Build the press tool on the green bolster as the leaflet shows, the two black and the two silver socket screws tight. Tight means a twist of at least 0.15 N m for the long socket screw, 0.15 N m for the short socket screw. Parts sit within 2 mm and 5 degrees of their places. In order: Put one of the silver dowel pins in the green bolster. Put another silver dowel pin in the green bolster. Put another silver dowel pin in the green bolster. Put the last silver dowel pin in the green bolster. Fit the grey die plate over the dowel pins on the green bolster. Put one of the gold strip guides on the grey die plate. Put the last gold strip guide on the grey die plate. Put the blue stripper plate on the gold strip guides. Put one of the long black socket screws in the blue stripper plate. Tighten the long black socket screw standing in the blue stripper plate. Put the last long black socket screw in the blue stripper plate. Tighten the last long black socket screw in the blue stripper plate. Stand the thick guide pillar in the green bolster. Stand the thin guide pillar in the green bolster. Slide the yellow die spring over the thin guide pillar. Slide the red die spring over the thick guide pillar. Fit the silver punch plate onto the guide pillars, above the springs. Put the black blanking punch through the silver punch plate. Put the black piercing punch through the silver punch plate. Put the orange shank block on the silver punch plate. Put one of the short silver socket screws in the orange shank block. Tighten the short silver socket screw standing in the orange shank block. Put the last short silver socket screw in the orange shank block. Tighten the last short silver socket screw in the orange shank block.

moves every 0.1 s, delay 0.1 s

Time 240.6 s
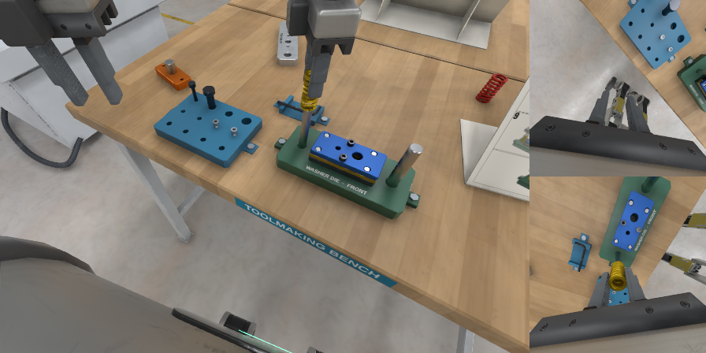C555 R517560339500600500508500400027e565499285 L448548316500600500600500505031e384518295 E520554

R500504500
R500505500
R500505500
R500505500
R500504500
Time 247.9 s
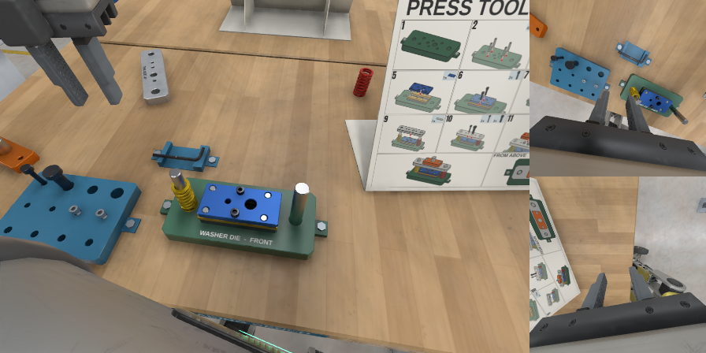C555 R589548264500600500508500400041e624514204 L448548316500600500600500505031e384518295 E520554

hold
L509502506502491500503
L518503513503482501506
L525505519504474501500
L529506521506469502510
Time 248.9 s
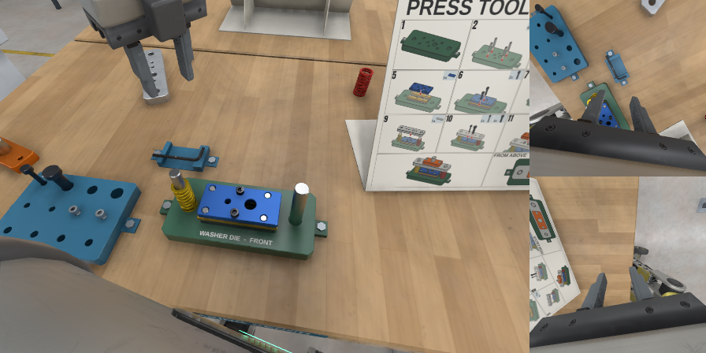C555 R589548264500600500508500400041e624514204 L467551330489599510569501572045e404511315 E520554

L523504516503466505503e537476513
L522504515502466506500e539478511
L522504514502466507503e540480509
L522504514501466507500e540486508
L522504513500465506500e539494508
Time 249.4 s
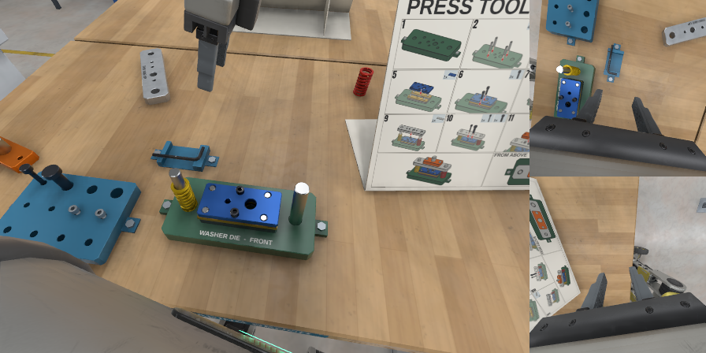C555 R589548264500600500508500400041e624514204 L480554339472596502511501599054e425500322 E520554

L522505512499466506500e540494505
L523504512499466506500e540495503
L523503512498466506500
L523504511496466505503
L523504512496466505500
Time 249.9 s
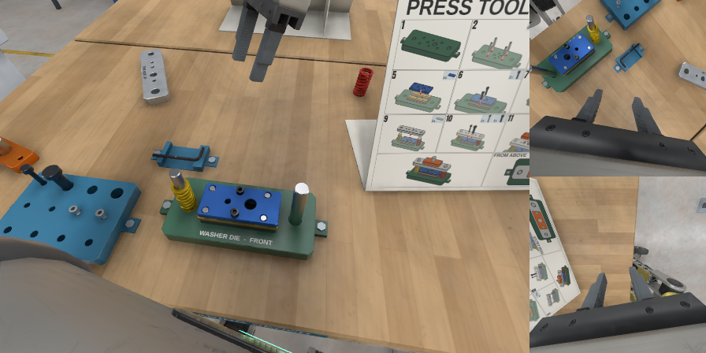C555 R589548264500600500508500400041e624514204 L492556345466592479448500585054e447498325 E520554

L524504512495466505500
L525504511495466504500
L525504510495466503500
L522504504494466502500e520515498
L519504498494466501500e501510501
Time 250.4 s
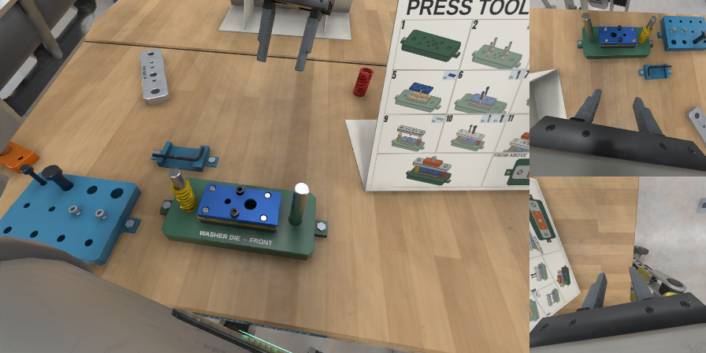C555 R589548264500600500508500400041e624514204 L507558351484585450405500530057e468511326 E520554

L519503498494465500500
L521503501493465499500
L524503506493466499500
L527503510494466498500
L529503515494465497500
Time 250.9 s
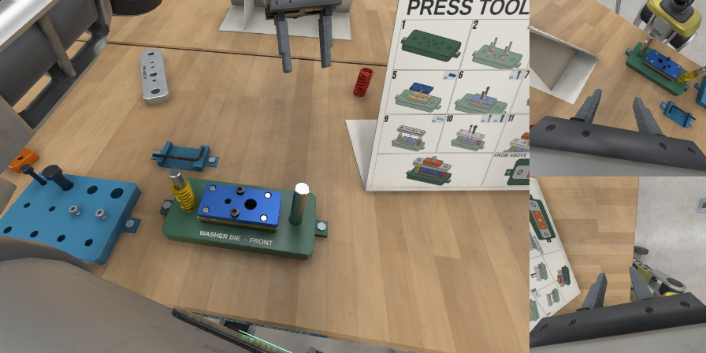C555 R589548264500600500508500400041e624514204 L518559352517579440404500473057e464515327 E520554

L531503520494465496500e489515503
L533504526495465495500e492518503
L534503530496465495500e494515502
L535503534497465495500e498512501
L536503536498466494500e501509500
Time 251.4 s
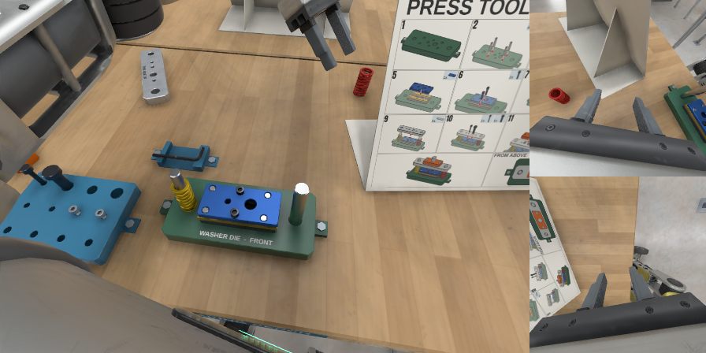C555 R589548264500600500508500400041e624514204 L535561363557570457441499419057e460523329 E520554

L536504538499466493500e503507500
L536505538499465493500
L534506534500465493500
L531508529502466494500
L522515522502469494500
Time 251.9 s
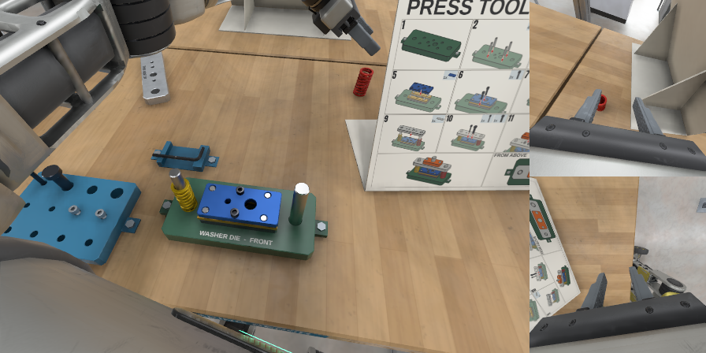C555 R589548264500600500508500400041e624514204 L554564382579561501501499400057e462527328 E520554

L515520515502474495500e502494500
L506521508502483497500e503492500
L502517503502491498500
L500512501
L500506500
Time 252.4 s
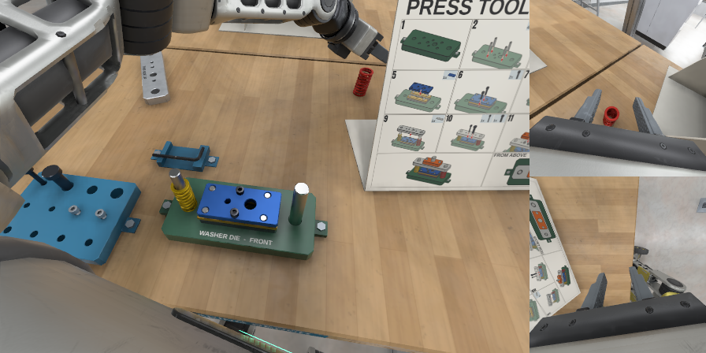C555 R589548264500600500508500400041e624514204 L561573390577554534541499409057e463526328 E520554

hold
hold
L500514500
L500528501
L500530501
